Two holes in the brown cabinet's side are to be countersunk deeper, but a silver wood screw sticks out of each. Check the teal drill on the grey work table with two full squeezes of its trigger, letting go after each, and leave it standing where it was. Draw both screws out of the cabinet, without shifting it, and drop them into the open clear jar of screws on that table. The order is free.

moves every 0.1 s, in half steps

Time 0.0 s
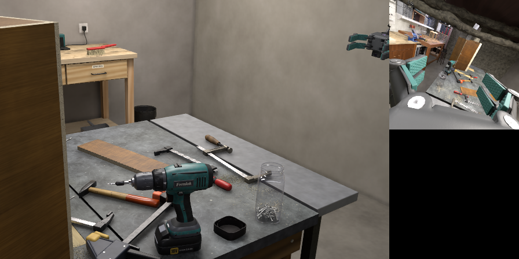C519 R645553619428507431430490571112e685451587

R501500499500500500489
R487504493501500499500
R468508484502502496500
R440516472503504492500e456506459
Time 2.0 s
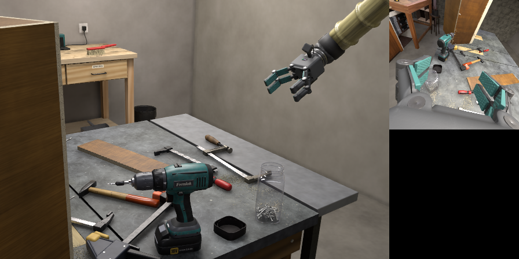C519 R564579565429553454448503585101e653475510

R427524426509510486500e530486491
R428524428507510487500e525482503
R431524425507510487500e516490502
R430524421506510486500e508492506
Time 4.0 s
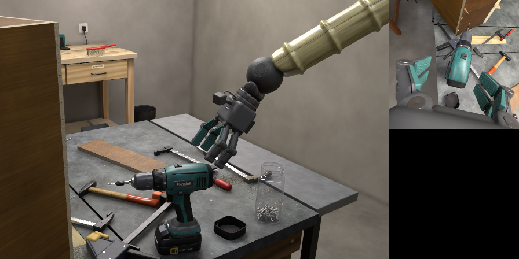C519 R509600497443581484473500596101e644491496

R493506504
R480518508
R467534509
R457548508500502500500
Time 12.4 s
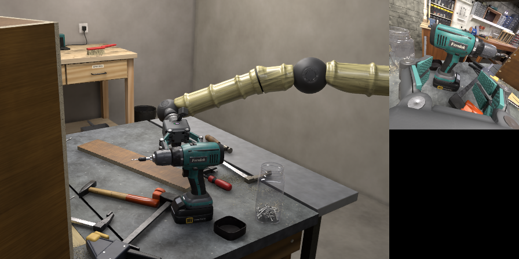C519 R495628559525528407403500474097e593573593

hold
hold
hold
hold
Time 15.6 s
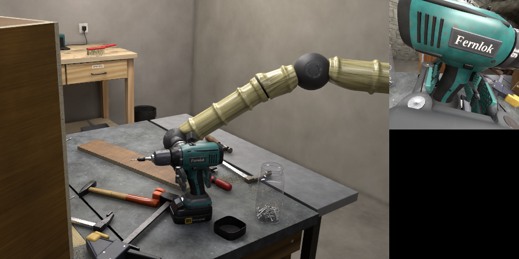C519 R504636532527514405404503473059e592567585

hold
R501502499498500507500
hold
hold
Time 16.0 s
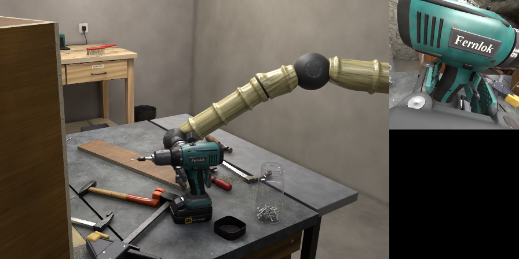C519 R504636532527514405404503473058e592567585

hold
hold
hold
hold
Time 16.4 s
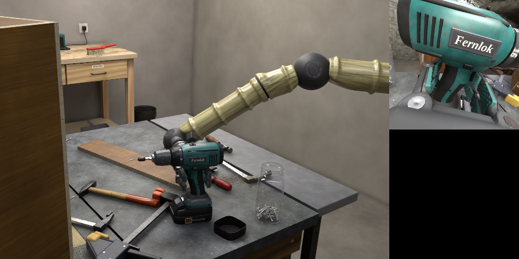C519 R504636532527514405404503473058e592567585

hold
hold
R500502497498500507527
hold
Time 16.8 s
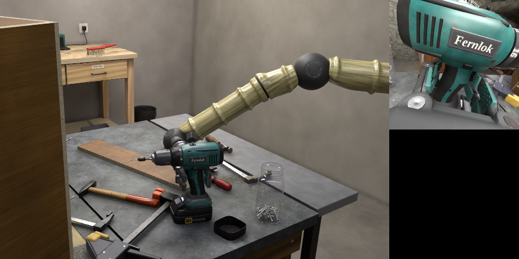C519 R504636531527514405404502473067e592567585

hold
hold
hold
hold
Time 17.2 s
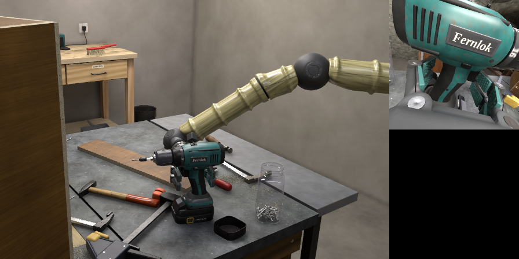C519 R504636531527514405404500473086e592567585

hold
R501498499500500500460
R503498500500500500460
R501498499500500500460
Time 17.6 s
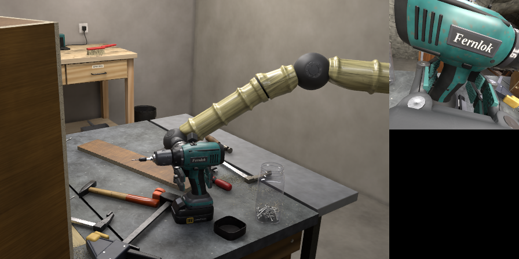C519 R504636532527514405404500473062e592567585

R500498500500500500490
R500500497501500501490
R500500497500500503490
R500500497498500504490
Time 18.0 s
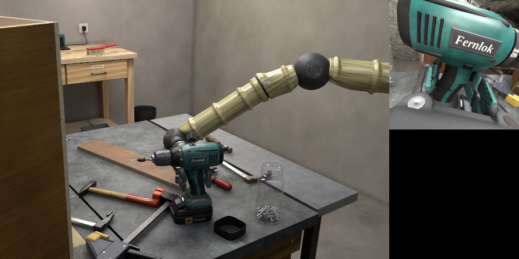C519 R504636531527514405404503473063e592567585

hold
R501500499498500507490
R501500499498500507490
R499502499498500507490
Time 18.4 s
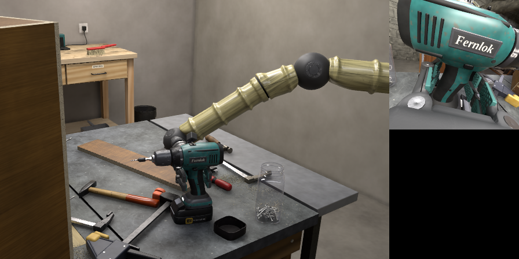C519 R504636532528514405404503472059e592567585

R499502499498500507490
R499500499498500507490
hold
hold
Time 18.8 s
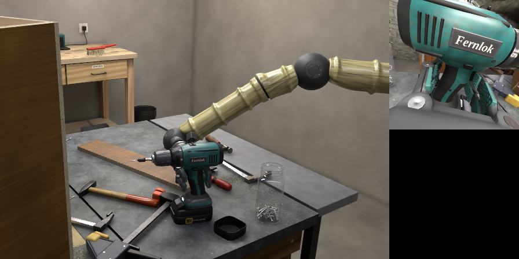C519 R504636532528514405404503472059e592567585

hold
hold
hold
hold
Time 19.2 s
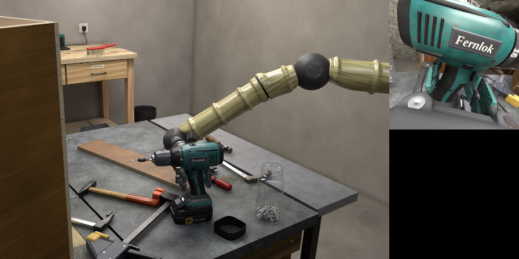C519 R504636532528514405404503472059e592567585

hold
hold
hold
hold
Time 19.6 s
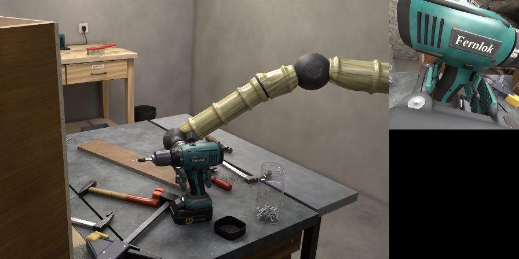C519 R504636532528514405404503472059e592567585

hold
hold
hold
hold
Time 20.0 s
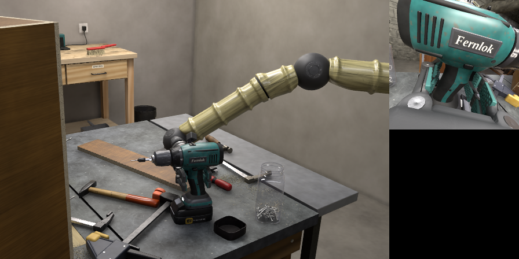C519 R504636532528514405404503472059e592567585

hold
hold
hold
hold
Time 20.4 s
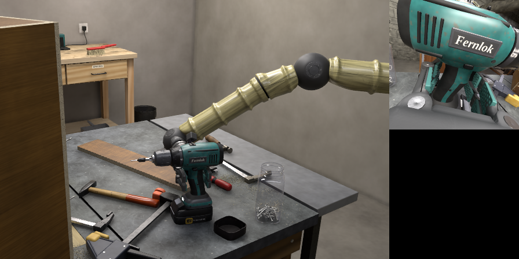C519 R504636532528514405404503472059e592567585

hold
hold
R499500499498500507536
hold
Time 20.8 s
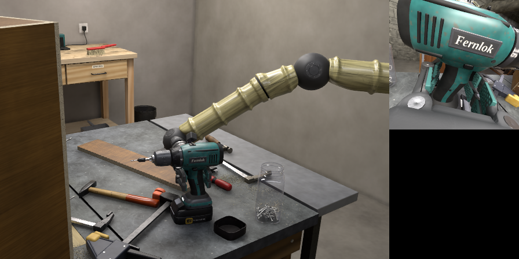C519 R504636531528514405404503472067e592567585

hold
R501500499
hold
hold
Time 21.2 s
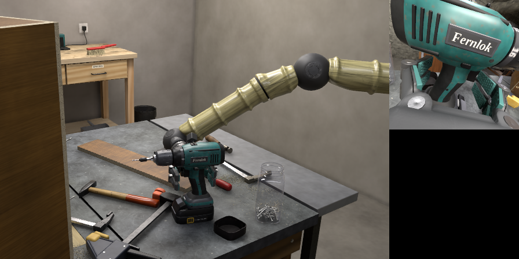C519 R504636531527514405404500472095e592567585

hold
R497496520
R491492542
R483488566
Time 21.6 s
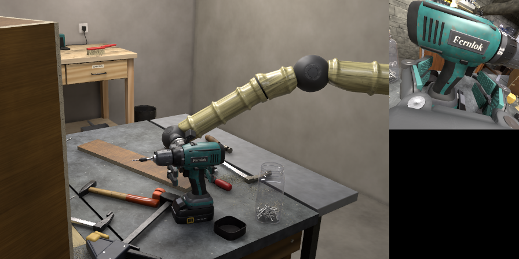C519 R502635538527514405404500472095e592569587

R478486582500502500460
R476472579501504504460
R476456565504506507460
R479442536508512511460
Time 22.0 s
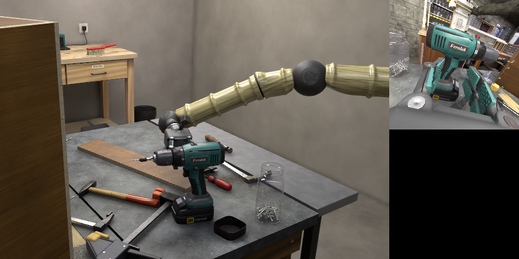C519 R496628554523518404403497476045e593574593

R486436511514516514479
R490432498517518517500
R490430493517518517500
R487428493517520517500
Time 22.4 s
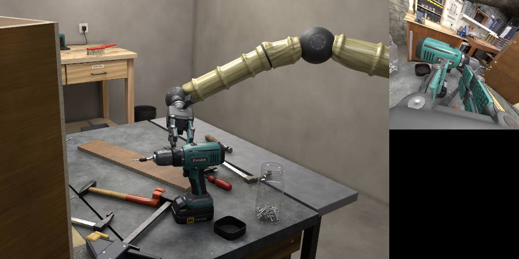C519 R493614554507530405402486489034e598549599

R485428490518522519500
R481426485518522522500
R478432477519522523500
R475442468521522522500
